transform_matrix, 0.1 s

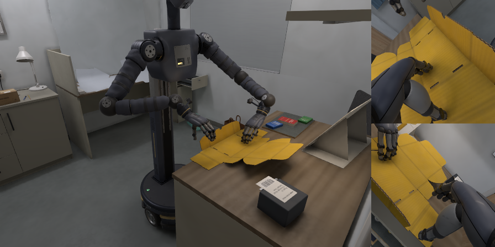R 443 -180 914, 26 3 -96, 92 30 26, 84, tips 15 -3 125, 21 96 125, 4 97 125, -12 97 122, -28 97 106. L 530 106 836, 1 -2 -100, 9 100 -2, 96, tips 11 7 123, 21 -106 124, 5 -106 126, -13 -107 122, -28 -104 102. Base. Camera 1060 -905 1442, -65 63 -43, 70 71 -1
right matrix: -0.297 0.918 0.263 0.443 0.954 0.298 0.034 -0.180 -0.047 0.261 -0.964 0.914; gripper: 0.084; thumb: 0.015 -0.003 0.125; index: 0.021 0.096 0.125; middle: 0.004 0.097 0.125; ring: -0.012 0.097 0.122; little: -0.028 0.097 0.106
left matrix: -0.996 0.086 0.008 0.530 0.086 0.996 -0.023 0.106 -0.010 -0.022 -1.000 0.836; gripper: 0.096; thumb: 0.011 0.007 0.123; index: 0.021 -0.106 0.124; middle: 0.005 -0.106 0.126; ring: -0.013 -0.107 0.122; little: -0.028 -0.104 0.102
base: 0.000 0.000 0.000

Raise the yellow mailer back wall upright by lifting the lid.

right matrix: -0.238 0.968 0.077 0.484 0.961 0.246 -0.122 -0.205 -0.137 0.045 -0.990 0.896; thumb: 0.014 -0.003 0.124; middle: 0.004 0.096 0.125
left matrix: -0.996 0.094 0.000 0.528 0.094 0.996 0.002 0.110 0.000 0.002 -1.000 0.830; thumb: 0.014 0.012 0.123; middle: 0.006 -0.099 0.127
